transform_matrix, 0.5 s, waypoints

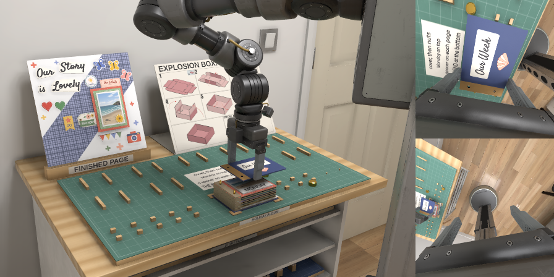R 305 -86 1318, 0 0 -100, 0 -100 0, 110. L 251 413 937, 0 0 -100, -63 -77 0, 99. Base. Camera -842 189 1448, 89 27 -37, 30 -95 3
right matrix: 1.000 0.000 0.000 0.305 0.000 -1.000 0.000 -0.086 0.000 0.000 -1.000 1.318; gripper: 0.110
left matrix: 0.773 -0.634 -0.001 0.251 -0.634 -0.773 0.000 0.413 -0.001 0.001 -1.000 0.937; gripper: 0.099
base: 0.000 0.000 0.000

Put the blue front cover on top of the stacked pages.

right matrix: 1.000 0.000 0.000 0.304 0.000 -1.000 -0.001 -0.087 0.000 0.001 -1.000 1.318
left matrix: 0.774 -0.633 -0.004 0.216 -0.633 -0.774 -0.002 0.422 -0.001 0.004 -1.000 0.924; gripper: 0.095
